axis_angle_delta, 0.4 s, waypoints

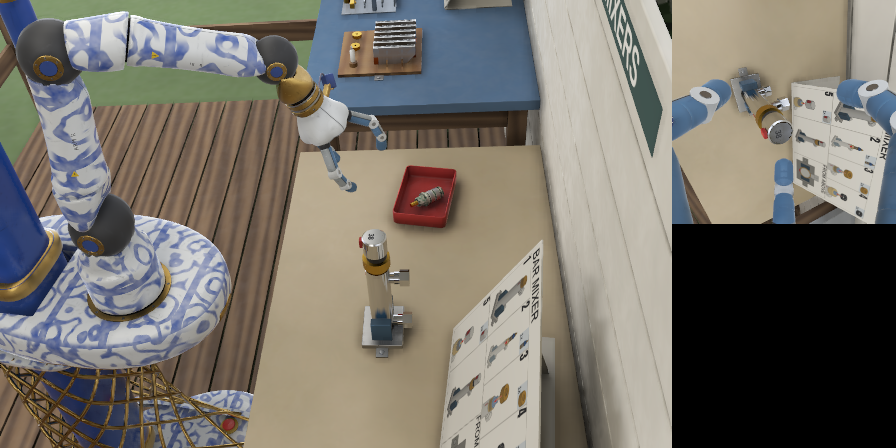R 472 189 367, 38 17 -91, 84 -48 26, 90, tips 0 -53 146, 46 27 147, -46 26 147. Base. Camera 800 -828 1227, -26 68 -68, 96 25 -11

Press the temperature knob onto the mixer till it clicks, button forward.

position: -0.8 1.1 1.1; rotation: 0.34 -0.88 0.33 4.3; gripper: 9.0; thumb: 0.0 0.1 0.0; index: 0.0 0.0 0.0; middle: 0.0 0.0 0.0
base: 0.0 0.0 0.0
